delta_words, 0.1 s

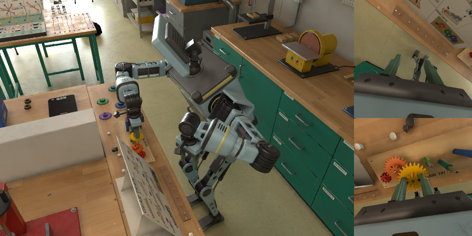R -223 1031 1189, 0 100 0, -33 0 95, 33. L 41 936 895, 0 100 0, -70 0 72, 60. Base. Camera 1131, -1 62 79, 100 1 0

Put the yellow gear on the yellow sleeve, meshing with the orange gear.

R down 6 close 11 L right 0
